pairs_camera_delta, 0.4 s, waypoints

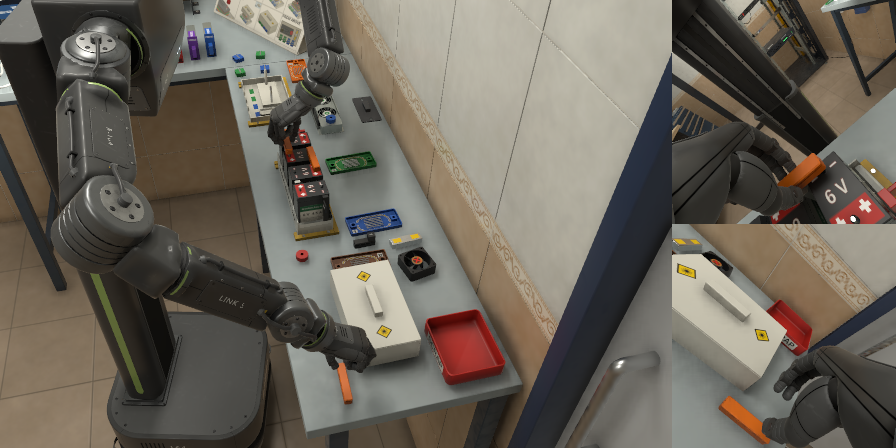R 18 235 1068, 0 72 70, 98 -13 14, 27, tips 12 20 105, 20 59 106, 6 59 105, -8 34 55, -18 33 50. L -114 -195 1431, -1 72 70, 97 -16 17, 13, tips 13 -26 105, 20 -52 106, 5 -52 105, -8 -34 55, -18 -33 49. Base. Camera 1886, 1 -72 -69

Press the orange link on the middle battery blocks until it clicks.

R: position x=+0 y=+0 z=+0 grip=-1 thumb thumb_x=+0 thumb_y=+0 thumb_z=+0 index index_x=+0 index_y=+0 index_z=+0 middle middle_x=+0 middle_y=+0 middle_z=+0 ring ring_x=+0 ring_y=+0 ring_z=+0 little little_x=+0 little_y=+0 little_z=-1 | L: position x=+1 y=+7 z=+8 rotation rx=+0.0 ry=+0.0 rz=+0.2 grip=-4 thumb thumb_x=+0 thumb_y=-2 thumb_z=+0 index index_x=+0 index_y=+1 index_z=+0 middle middle_x=+0 middle_y=+2 middle_z=-1 ring ring_x=+0 ring_y=+0 ring_z=+0 little little_x=+0 little_y=+0 little_z=+0 | base forward=+0 left=+0 turn_left=+0.0
